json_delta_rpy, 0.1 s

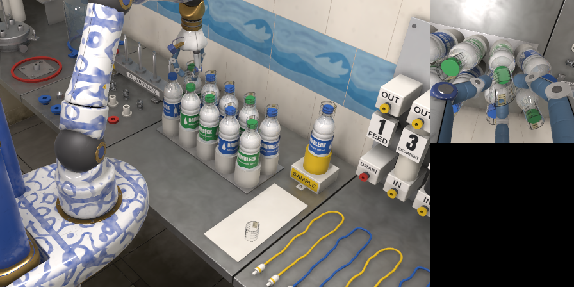R 526 153 269, -1 0 -100, 32 95 0, 34, tips 0 -24 146, 23 12 147, -22 13 146. Base. Camera -342 -814 1027, 56 55 -62, 72 -69 4

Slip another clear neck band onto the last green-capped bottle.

{"arm": {"position": {"x": 0.0, "y": -0.1, "z": -5.8}, "grip": 0.14}}
